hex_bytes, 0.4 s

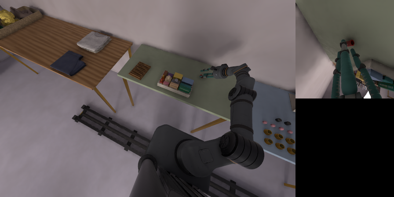R 515 712 629, -32 76 57, 37 66 -66, 43. Base. Camera 755, 0 89 46, 100 0 0

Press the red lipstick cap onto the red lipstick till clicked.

802881895800800800AAA800800800
